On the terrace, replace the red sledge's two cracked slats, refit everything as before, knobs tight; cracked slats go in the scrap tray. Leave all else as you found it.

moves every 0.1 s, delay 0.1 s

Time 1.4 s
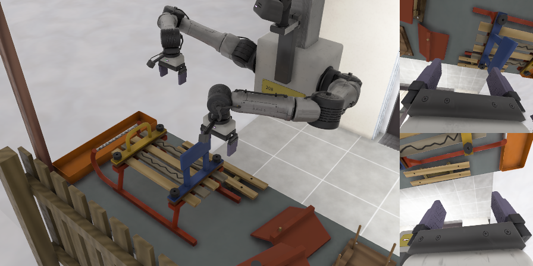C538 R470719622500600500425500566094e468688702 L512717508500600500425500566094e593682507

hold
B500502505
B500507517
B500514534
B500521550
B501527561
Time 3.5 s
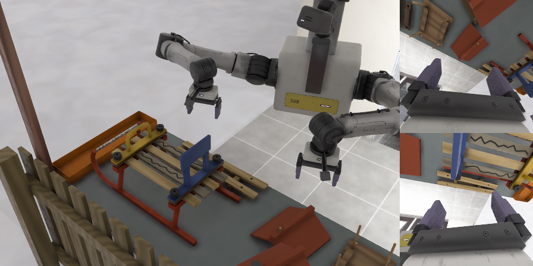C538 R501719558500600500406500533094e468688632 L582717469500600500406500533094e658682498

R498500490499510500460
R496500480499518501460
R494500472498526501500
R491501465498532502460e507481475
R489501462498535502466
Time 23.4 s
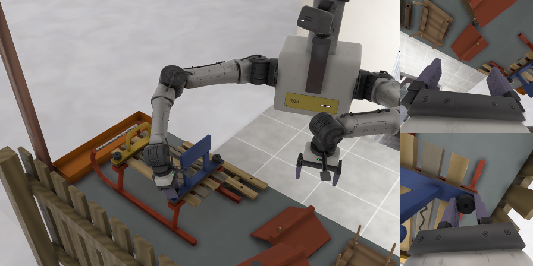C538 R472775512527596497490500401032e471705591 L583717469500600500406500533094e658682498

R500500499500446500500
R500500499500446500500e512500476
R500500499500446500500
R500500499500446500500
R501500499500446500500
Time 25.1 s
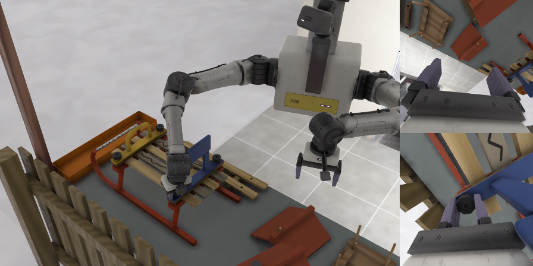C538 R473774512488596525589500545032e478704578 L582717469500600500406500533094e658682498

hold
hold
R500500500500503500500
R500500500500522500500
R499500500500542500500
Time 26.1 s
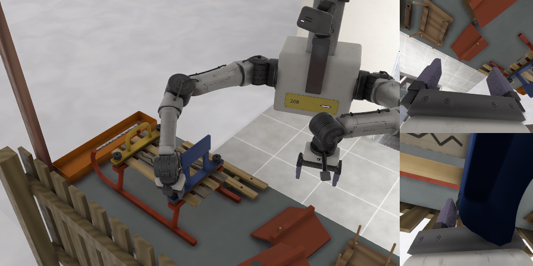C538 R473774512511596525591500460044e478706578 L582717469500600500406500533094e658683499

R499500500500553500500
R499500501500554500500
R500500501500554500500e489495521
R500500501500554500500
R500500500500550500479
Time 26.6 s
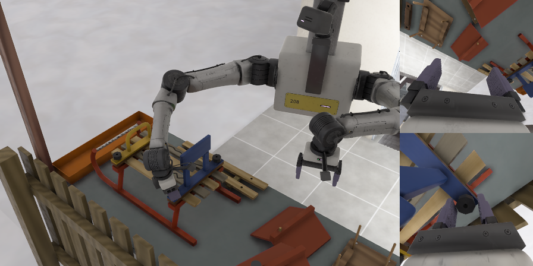C538 R472775512527596504517500401044e473706587 L582717469500600500406500533094e658682498

R500500500500532500500
R500500501500512500500
R500499499500502500500
R500500500
hold
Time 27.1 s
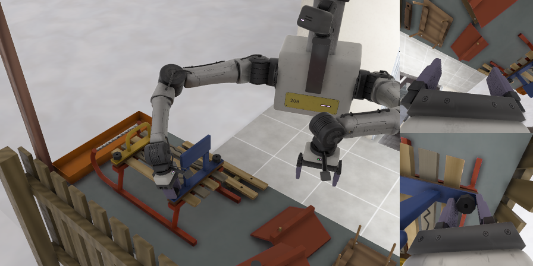C538 R472774512526596491469500405034e470704593 L583717469500600500406500533094e658682498

R500500500
hold
R500500500500496500500
R500500500500478500500
R500500499500458500500
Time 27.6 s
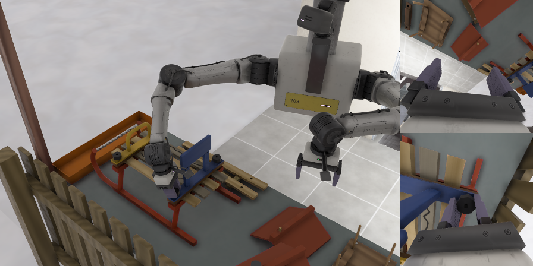C538 R472774512526596493474500403032e471704593 L583717469500600500406500533094e658682498

R500500499500448500500e511502476
R500500499500446500500
R500500499500446500500
R501500499500446500500
R501500499500446500500
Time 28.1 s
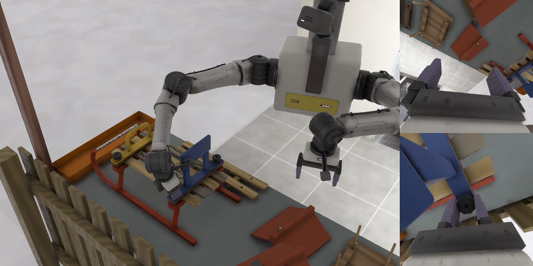C538 R472774512522596517563500422032e475706582 L583717469500600500406500533094e658682498

R501500499500446500500
R501500499500446500500
R501500499500446500500e504493494
R501500499500446500500
R501500499500450500512
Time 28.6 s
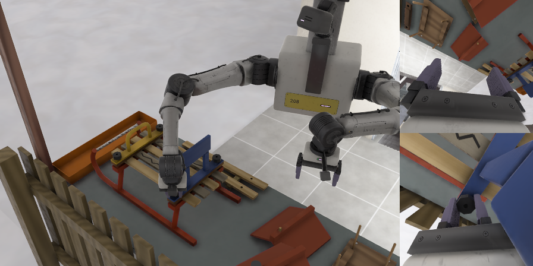C538 R472774512498596527600500509032e478705577 L582717469500600500406500533094e658682498

R501500499500467500500
hold
hold
R501500499
hold
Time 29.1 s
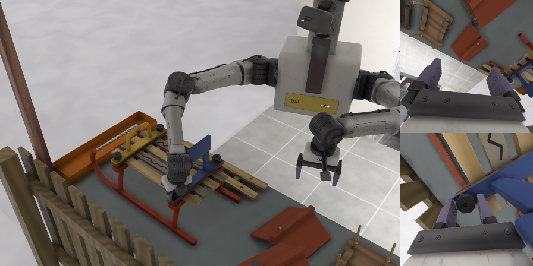C538 R473774512488596525589500546044e478704578 L583717469500600500406500533094e658682498

R500500500500504500500
R500500500500522500500
R499500500500541500500
R499500500500551500500
R499500500500554500500e499504502
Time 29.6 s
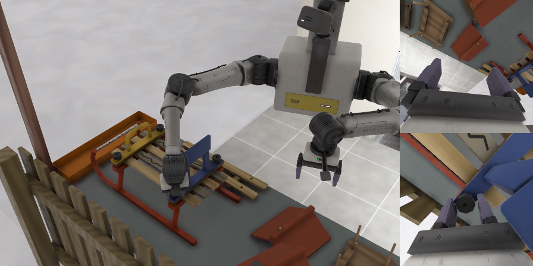C538 R473774512498596527600500508044e478705577 L583717469500600500406500533094e658682498

R499500501500554500500
R499500501500554500500
R499500501500554500500
R500500500500554500500e491498515
R500500501500554500500
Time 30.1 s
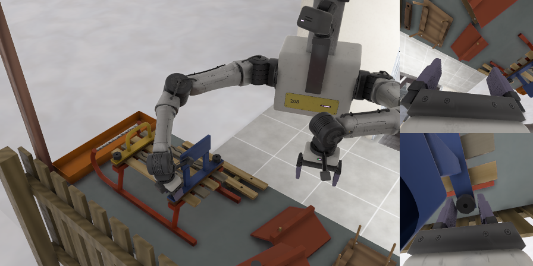C538 R472774512522596517562500421044e476707581 L582717469500600500406500533094e658683498

R500500501500554500500
R500500501500553500500
R500500501500550500500e491494521
R500500500500532500500
R500500500500512499500
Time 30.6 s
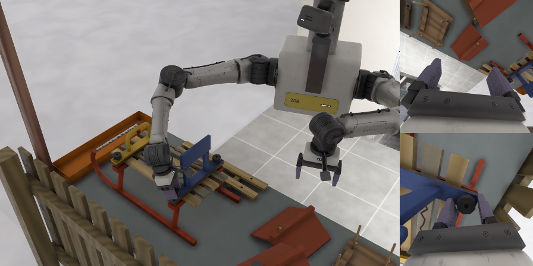C538 R472774512526596492474500404044e471705592 L582717469500600500406500533094e658682498

hold
R500500500500500500500
hold
hold
R500500500500500500479
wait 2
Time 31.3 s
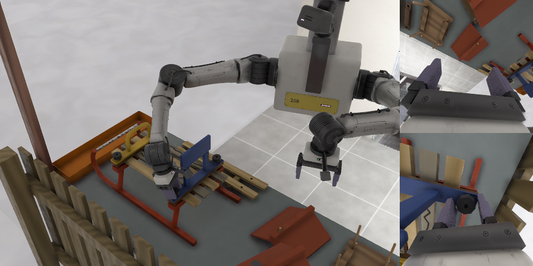C538 R472774512526596491469500405044e470704593 L582717469500600500406500533094e658682498

hold
hold
hold
R500500500500496500500
R500500500500478500500
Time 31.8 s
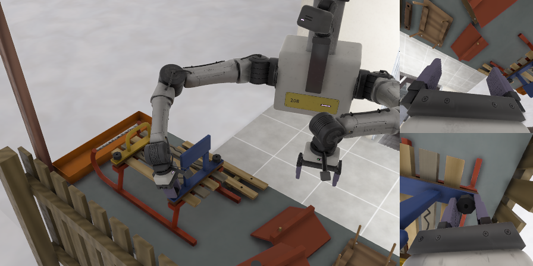C538 R472774512526596491469500405032e470704593 L582717469500600500406500533094e658682498

R500500499500458500500
R500500499500448500500
R500500499500447500500e512501474
R500500499500446500500
R500500499500446501500
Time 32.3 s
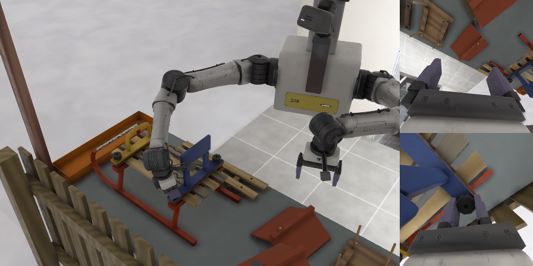C538 R472774512526596510537500407032e474706585 L583717469500600500406500533094e658682498

R500500499500446501500
R501500498500446501500
R501500499500446501500
R501500499500446500500
R501500499500446500500e501493500
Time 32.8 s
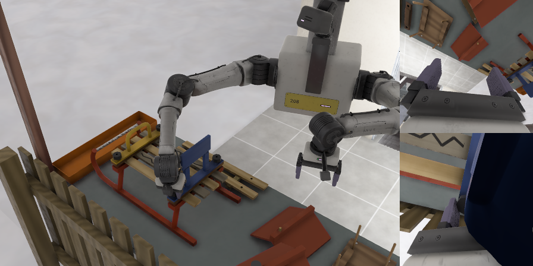C538 R472774512506596527598500479032e478706577 L582717469500600500406500533094e658682498

R501500499500450500512
R501500499500468500500
R501500499500487500500
hold
R500499499500504500500
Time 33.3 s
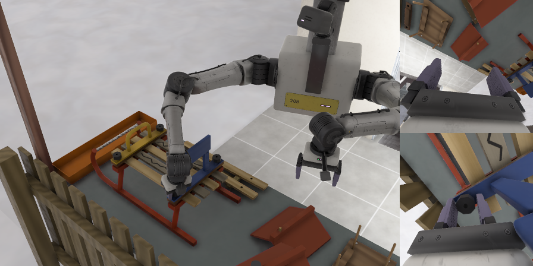C538 R473774512488596525589500546044e478704578 L583717469500600500406500533094e658682498

R500500500499522500500
R500500500499542500500
R499500500500552500500
R499500500501554500500e500504500
R499500500500554500500
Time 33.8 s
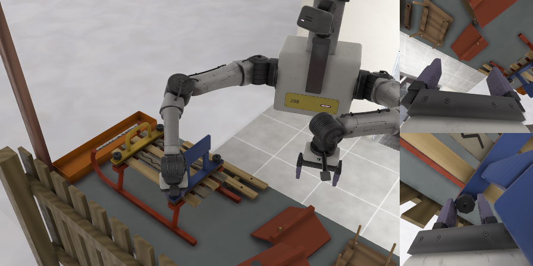C538 R473774512501596527600500498044e478706577 L583717469500600500406500533094e658682498

R499500501500554500500
R499501501500554500500e493499512
R500501501500554500500
R500500501500554500500
R499499501500554500500
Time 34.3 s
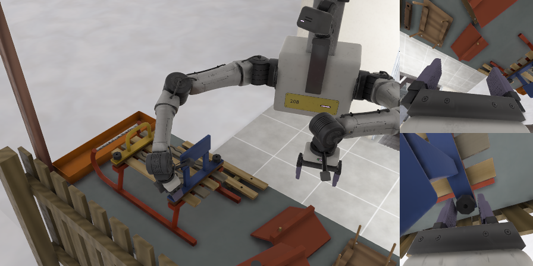C538 R472775512523596514554500416044e475706582 L583717469500600500406500533094e658683499

R499500501500554500500
R500499500500550500479
R500500500500532499500
R500500500500512499500
R500500500500502500500
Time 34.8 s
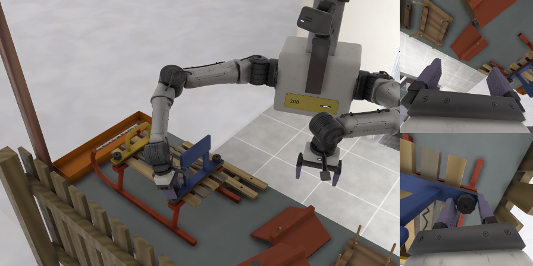C538 R472774512526596492471500404041e471705593 L582717469500600500406500533094e658683499

hold
hold
R501500500500496500500
R500500499500478500500
R500500499500458501500e508502480
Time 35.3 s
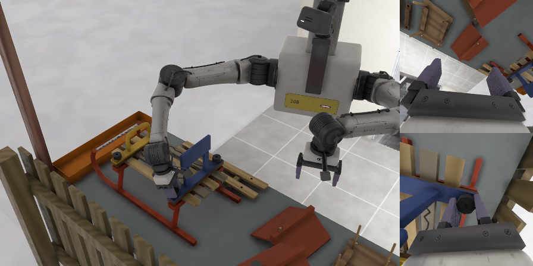C538 R472774512527596492471500404032e470705593 L582717469500600500406500533094e658683499

R501500499500448501500
R501500499500447500500
R501500499500446500500
R501500499500446500500
R501500499500445500500e510497484
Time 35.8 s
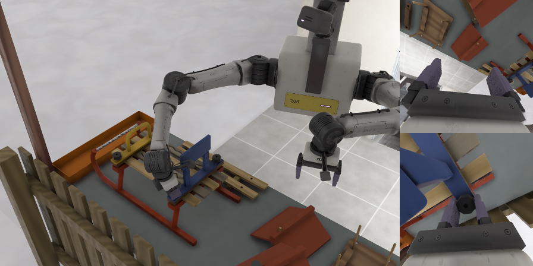C538 R472774512523596515554500416032e475707582 L582717469500600500406500533094e658682498

R501500499500445500500
R501500499500446500500
R501500499499446500500
R501500499500446500500
R501500499500449500500
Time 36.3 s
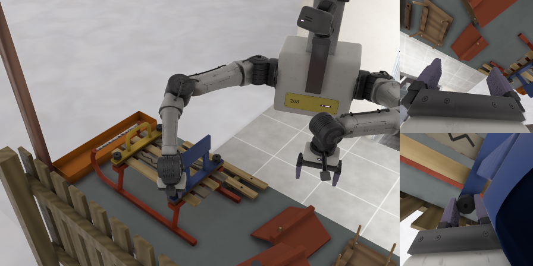C538 R472774512500596528600500499032e478706577 L582717469500600500406500533094e658683498

R501500499500467500500
hold
hold
hold
R501500499500500500512
hold
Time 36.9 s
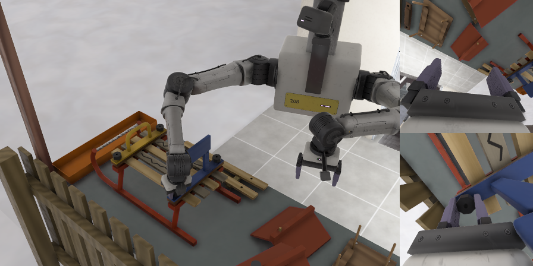C538 R473774512487596525589500545032e478705578 L582717469500600500406500533094e658683498

hold
hold
hold
hold
R500500500500512500500e502497498
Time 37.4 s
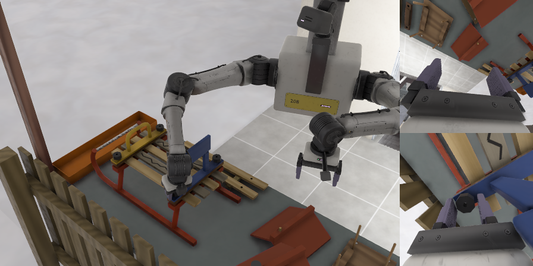C538 R473774512487596525589500545044e478705578 L583717469500600500406500533094e658683498

R499500500499532500500
R499499500499548500500
R499500500500553500500
R499500500500554500500
R499500500500554500500
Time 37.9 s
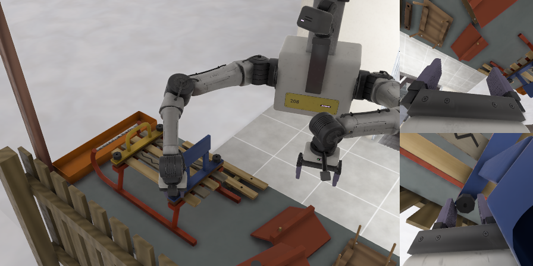C538 R473774512503596527599500488044e478706577 L582717469500600500406500533094e658683498

R499500501500554500500e493501511
R500501501500554500500
R500500501500553500500
R500500501500553500500e490495521
R500500501500554500500
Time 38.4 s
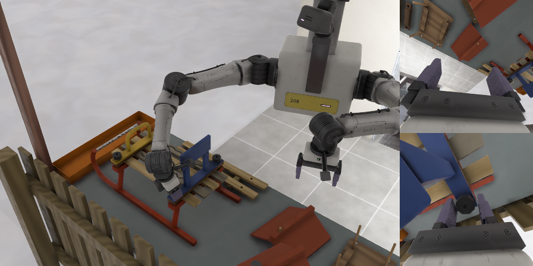C538 R472774512524596512545500411044e474707584 L582717469500600500406500533094e658682498

R499499500500554500500
R500500500500542499479
R500500500500521499500
R500500500500506500500
hold
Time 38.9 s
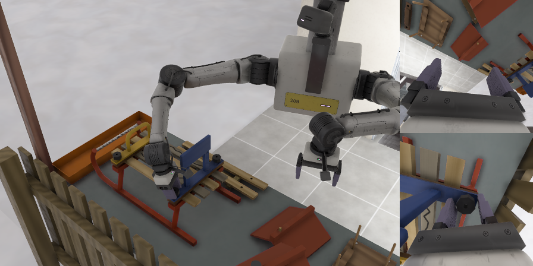C538 R472774512527596492470500405043e470705593 L582717469500600500406500533094e658682498

R500500500
hold
R500500500500489500500
R500500499500470500500
R500500499500456500500
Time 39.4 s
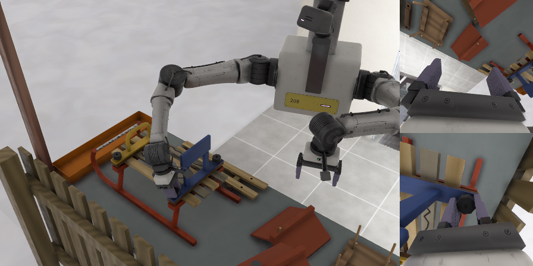C538 R472774512527596493475500403032e471705593 L583717469500600500406500533094e658682498

R500500499500451500500
R500500499500450500500e511501478
R500500499500450500500
R501500499500450500500
R501500499500450500500
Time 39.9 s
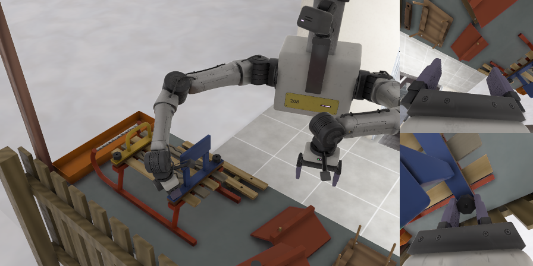C538 R472774512523596516556500417032e475707582 L583717469500600500406500533094e658683498

R501500499500450500500
R501500499500450500500
R501499499500461500500e504493495
R501497499500480500500
R501496499
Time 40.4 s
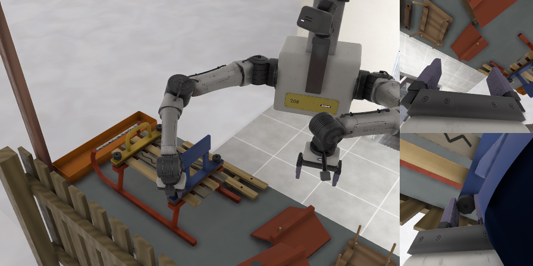C538 R472774512503596528599500488032e478706577 L582717469500600500406500533094e658683498

hold
hold
hold
R500493499
R500486499
R499475500
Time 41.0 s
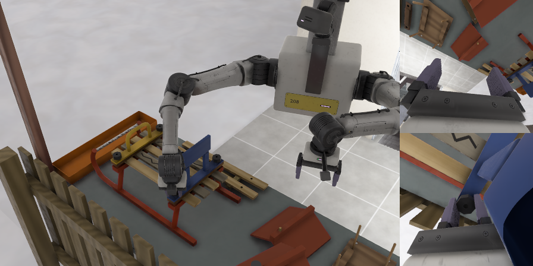C538 R473772512502596528600500494032e478704577 L582717469500600500406500533094e658683499

R496466502500500500500
R490457505500499500500
R484453508500497500500
R475456514500496500500
R467464520501495500500
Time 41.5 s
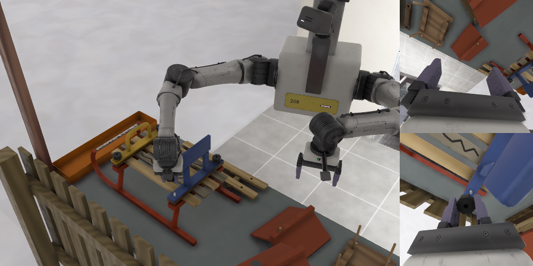C538 R469754514501596527600500496032e477697581 L583717469500600500406500533094e658683498

R462474527501494500500
R461483532500493500500
R464491539500493500500
R470496544500494500500
R483500548500496500500e485502547
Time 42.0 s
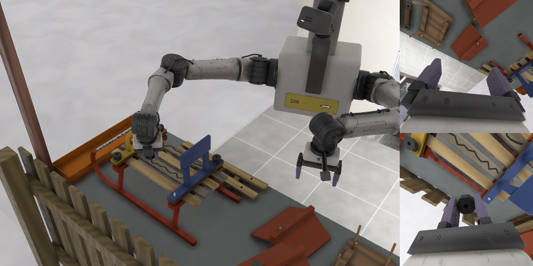C538 R451741529498596527600500507032e472693595 L582717469500600500406500533094e658683498

R497502550500497500500e487503553
R511502550
R521502549
R528502547501500500500
R530503545501499500500
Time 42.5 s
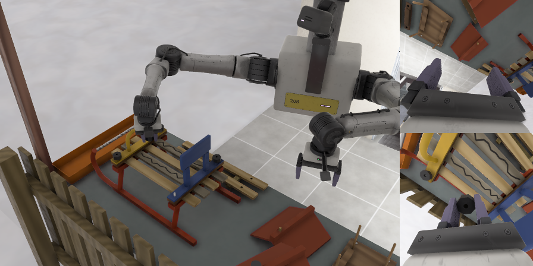C538 R451741555497596526599500512032e466697623 L582717469500600500406500533094e658682498

R531505544501498500500
R531506545501497499500
R530508545501495499500
R527510544500493499500
R519511537500493500500
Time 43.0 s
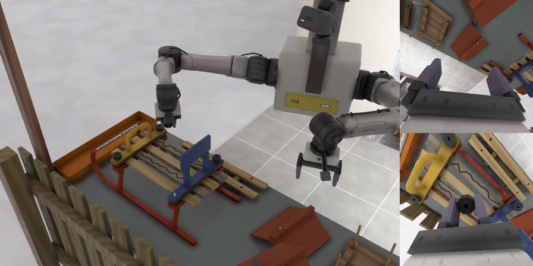C538 R467744578495596527599500517032e467710646 L582717469500600500406500533094e658682498

R511509528501493500500e507514526
R508508523501493500500e508509522
R507509523500493500500e509506524
R505515531500489499500e515508534
R502521541501482499500e522505546
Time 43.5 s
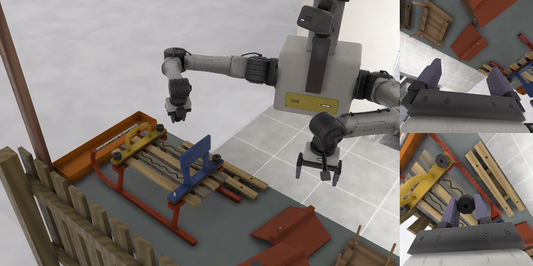C538 R475749593491596526595501530032e472718662 L582717469500600500406500533094e658682498

R496526545500477500500e529496553
R489530545500475500500e533487552
R484530541500475500500e534487546
R481532537500474500500e534493541
R479535534500474500500
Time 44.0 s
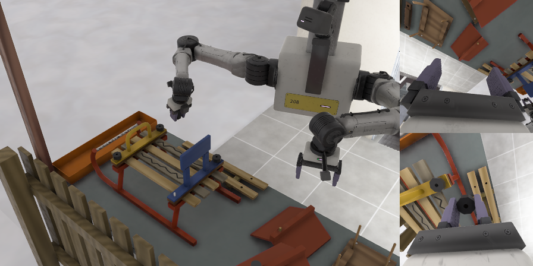C538 R472763615483596521576500564032e487716687 L582717469500600500406500533094e658683499

R477537533500474500500
R476538530500475501500e523497521 Le499500500
R476539527500476501500e518499515 Le499500500
R478542524500478500500e511501509 Le500501500
R479544522500479500500e505502504 Le501501500
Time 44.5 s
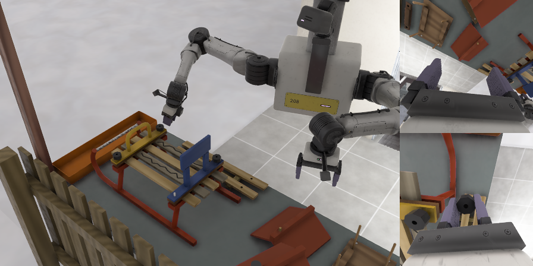C538 R460783632474596511540500592032e501714700 L582717469500600500406500533094e658682498

R481546518499482500500e498505499 Le501501500
R483548515500485500500e493508494
R487548510500489500500e489510491
R492545507500493500500e488513489
R496535503500496500500e490513490
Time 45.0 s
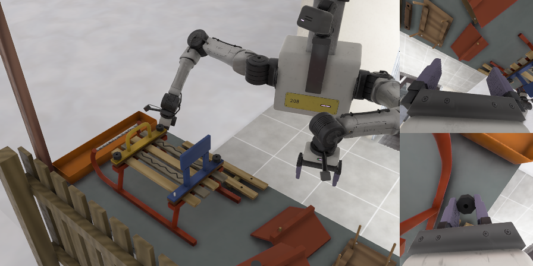C538 R451807642473596503511500599032e499717698 L582717469500600500406500533094e658683498

R498525501
R500517500
R500513500
R500508500
hold
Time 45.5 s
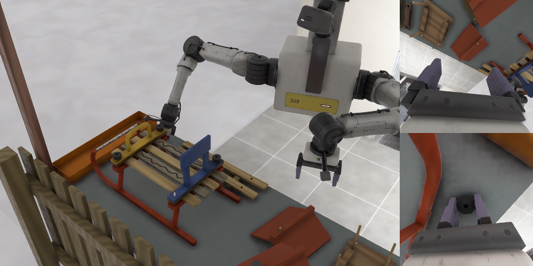C538 R450821643472596502507500600032e495722694 L582717469500600500406500533094e658683498

hold
R500502500500500500515
hold
hold
hold
hold
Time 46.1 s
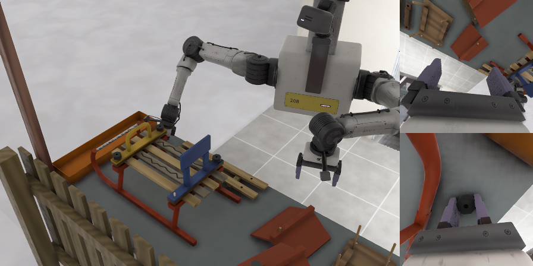C538 R450821643472596502507500600036e495722694 L582717469500600500406500533094e658683498

hold
hold
R502495500
R504488500
R504475500e510489511
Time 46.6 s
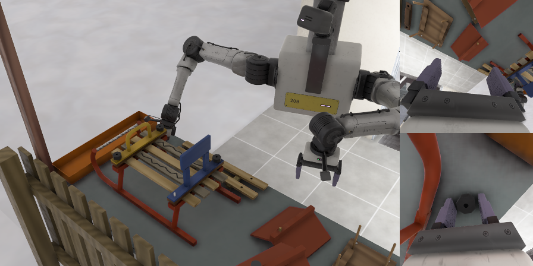C538 R450820643472596502507500600047e495722694 L582717469500600500406500533094e658683498

R503462500e513485513
R503452497500501500500e515483514
R503447495500502500500e514480513
R505446491500504500500e513482510 Le500500500
R507446488500505499497e510485507 Le500501500
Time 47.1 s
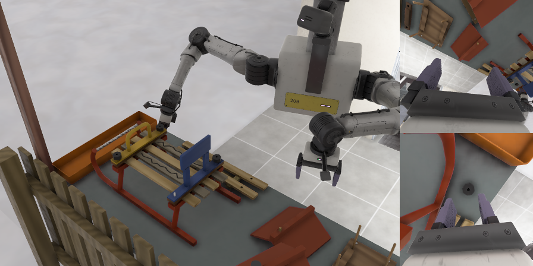C538 R452798641472596503509500600047e502714700 L582717469500600500406500533094e658683498

R510448483500507499500e504490502
R513451477500508499500e498493498
R517457470500509499500
R520463465500510499500
R524469461500510499500
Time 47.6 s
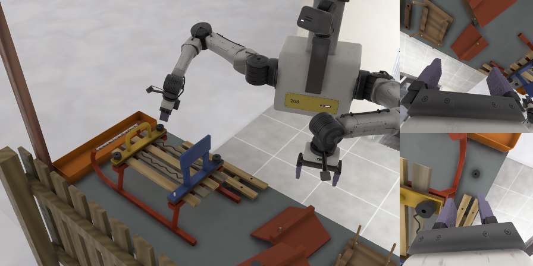C538 R459772630474596506523500597044e502709701 L583717469500600500406500533094e658683498

R527474458499509498500e473505476
R529479456499507498500e469507469
R530482455499504497500e467508463
R531483455499500497500
R533484456499497497500
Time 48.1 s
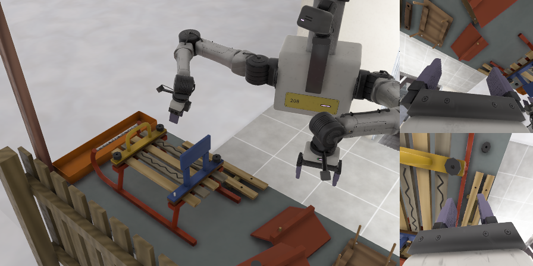C538 R473760607478597508534500594044e488710687 L582717469500600500406500533094e658683498

R534484458499494497500
R535483458499492496500
R535483459499491496500
R536484460499490496500
R538485461499490497500
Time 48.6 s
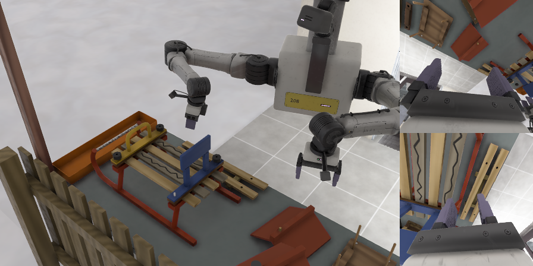C538 R490751585483598504522500598044e472711663 L582717469500600500406500533094e658683498

R539486462500491497500
R541488465500496498500
R543492467500501499500
R539501474500505502500e500498437
R532511481500507504500e503499447
